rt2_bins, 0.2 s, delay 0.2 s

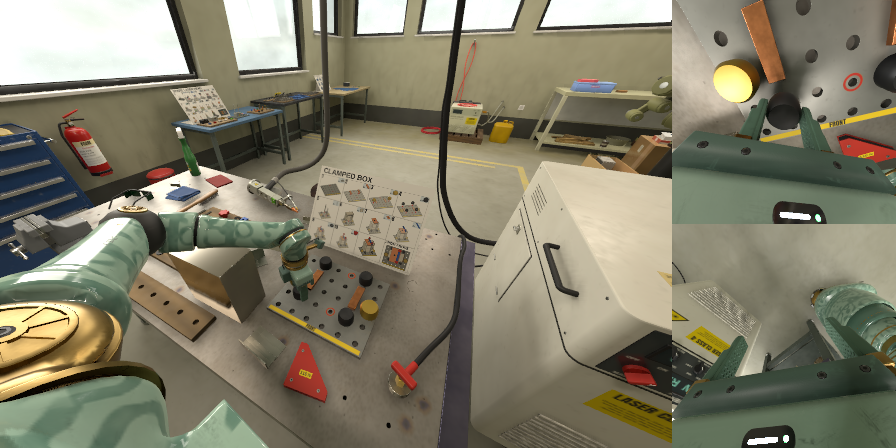R 267 -480 252, -1 0 -100, -91 42 1, 110. L 438 363 49, 0 0 -100, -41 -91 0, 44. Base. Head 33 37. Camera 151 48 607, 67 44 -60, 55 -84 0

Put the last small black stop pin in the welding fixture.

0 128 128 128 128 128 128 0 128 127 125 128 128 128 178 128 128 128 128 128
